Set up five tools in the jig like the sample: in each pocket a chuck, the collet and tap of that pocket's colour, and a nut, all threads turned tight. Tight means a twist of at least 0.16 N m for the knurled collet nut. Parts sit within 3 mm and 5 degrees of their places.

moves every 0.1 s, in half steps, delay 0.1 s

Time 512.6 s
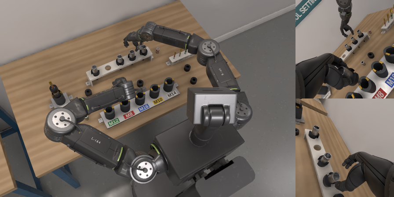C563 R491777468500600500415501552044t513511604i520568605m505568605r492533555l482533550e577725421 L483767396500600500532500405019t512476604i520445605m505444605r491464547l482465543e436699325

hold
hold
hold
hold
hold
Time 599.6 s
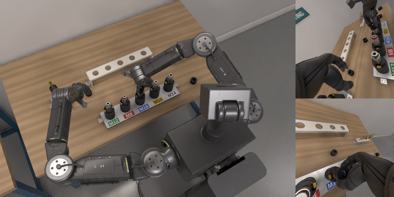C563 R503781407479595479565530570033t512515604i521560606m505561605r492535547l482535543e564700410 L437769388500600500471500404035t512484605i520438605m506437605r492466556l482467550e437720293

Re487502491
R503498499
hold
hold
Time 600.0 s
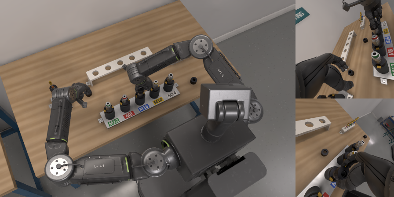C563 R504781407476596485581529552032t512515604i521560606m505561605r492535547l482535543e562699409 L437769388500600500471500404035t512484605i520438605m506437605r492466556l482467550e437720293

R503498499497492501500t503510498i499494498m500494498r500501500
R502498501497478501500t501503500i500498500m500498500
R499498502499438502500t500499500i500501500m500501500r500499500
R496498503500396500500t499499500i500501500m500502500r500499500e519486507
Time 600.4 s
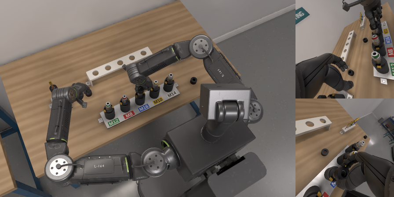C563 R504781407477596482577529557034t513514604i521561606m505561605r492536547l482535543e563699410 L437769388500600500471500404035t512484605i520438605m506437605r492466556l482467550e437720293

R496498503500366500500t499498500i500502500m500502500e525480508
R495500502500350500500t499498500i500502500m500502500
R496500500500346500500t500496500i500504500m500504500
R495498497500344500500t500498500i500503500e555524541
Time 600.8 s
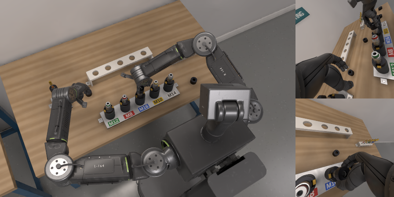C563 R503781407495595471519530594039t512512605i521564606m505564606r492535547l482535543e568697412 L437769388500600500471500404035t512484605i520438605m506437605r492466556l482467550e437720293

R497498496500344500500i500503500r500500502l500500501
R497498496499344502500t500501500r500499503l500499503
R498500495499344502500i499501500r500499506
R499500493501344503500l501498504
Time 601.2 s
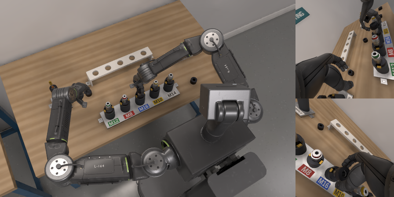C563 R502781406520595477440531574043t512511605i521567606m505567606r492534550l482534545e577702419 L437769388500600500471500404035t512484605i520438605m506437605r492466556l482467550e437720293

R499498493498344504500l500500503
R501498494498344504500r500500502e525554522
R502500492499344502500r500500502l500500501
R504500493499344502500l501499502
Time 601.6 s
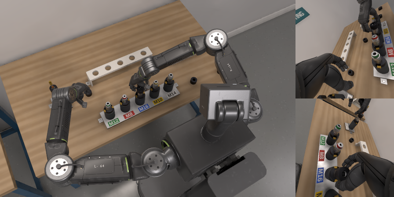C563 R503781406531595500405531501043t512512605i520567606m505567606r492534554l482534548e582710422 L437769388500600500471500404035t512484605i520438605m506437605r492466556l482467550e437720293

R505500491499344502500
R506500492497344501500l500500501e470548494
R508498493497342501500e460532486
R510498494497342501500e445494476
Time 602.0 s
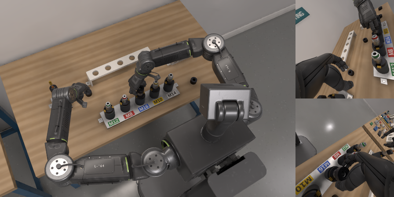C563 R503781406520595523438531428043t512512605i520567606m505567606r492534555l482533550e578719422 L437769388500600500471500404035t512484605i520438605m506437605r492466556l482467550e437720293

R510498494497342501500e438460467
R510498498497352501500e435442460
R507496499498392499500e454456468
hold
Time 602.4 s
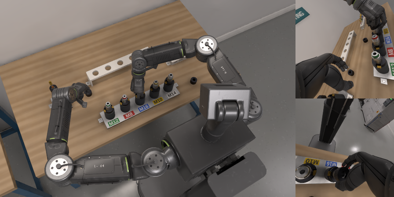C563 R503781405496596529514529405043t512511605i520567606m505567606r492534555l482533550e569712417 L437769388500600500471500404035t512484605i520438605m506437605r492466556l482467550e437720293

hold
R504500500500492500500
hold
hold
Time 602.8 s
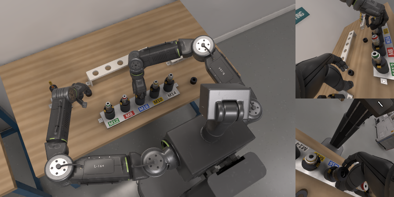C563 R503781405491596527530529409043t512511605i520567606m505567606r492534555l482533550e568711416 L437769388500600500471500404035t512484605i520438605m506437605r492466556l482467550e437720293

hold
Rt500505500i500495500m500495500
R503498499502502501500
R504498500502504501500t500501500i500495500m500494500
R503498499500506500500t500499500i500494500m500494500
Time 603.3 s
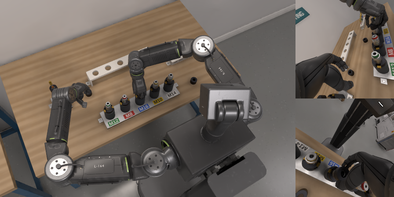C563 R503781406491596528530529409037t512513605i520563606m505563606r492534555l482533550e568711416 L437769388500600500471500404035t512484605i520438605m506437605r492466556l482467550e437720293

R504498497500514500500i500494500m500494500
R501498498500530500500t501504499i500498499m500499499
R500498500502570501500t501511499i500497499m500498499r500500499l500500499e514490507
R497500501502608501500t502517497i499495498m500495497r500500497l501500498e527476509
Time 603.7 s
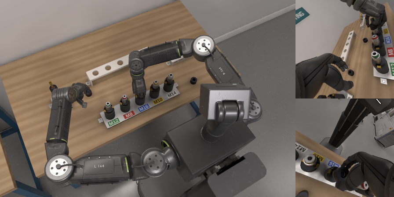C563 R503781405494596529520529406035t512512604i520560605m505560606r492534555l482533550e569711417 L437769388500600500471500404035t512484605i520438605m506437605r492466556l482467550e437720293

R496498500500636500500t502517497i499493498m500493497
R496498503499648502500i499492498m500491497l501500498e538472513
R496498503499652502500r500500498l500500498e540478514
R498498504499654502500i499492499r500500498e537480512
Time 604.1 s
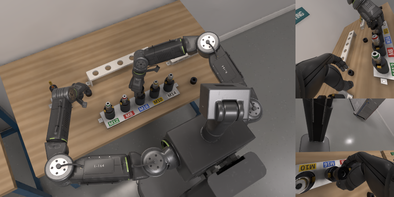C563 R503781406516595526452530418033t512515604i520560605m506561605r492534553l483533547e575706419 L437769388500600500471500404035t512484605i520438605m506437605r492466556l482467550e437720293

R499498506499654502500t503516497r500500498l500500498e533486510
R500498504501654503500e523492507
R502498505501654503500r500500498l500501498e516492504
R502498505501654503500e503494499
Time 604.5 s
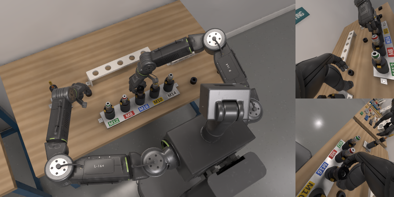C563 R502781406530595505406531483033t511515604i520560605m506561605r492533550l482533545e580704420 L437769388500600500471500404035t512484605i520438605m506437605r492466556l482467550e437720293

R504498505501656503500e489496495
R506498505502656501500t504515497r499501498l500501499
R507498504504656502500
R508498502504654500500e453484474
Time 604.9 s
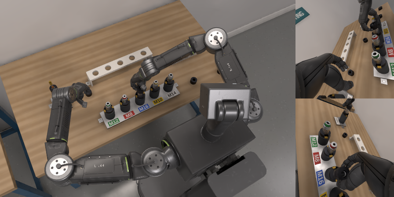C563 R503781407523595480427531561033t511515604i520561605m506561605r492534548l482535544e578702419 L437769388500600500471500404035t512484605i520438605m506437605r492466556l482467550e437720293

R509498500503654499500e444478465
R509498500503656499500e441480461
R510498498503656499500t505515497r500501499l500500499e441486461
R511498496501656498500e447498467
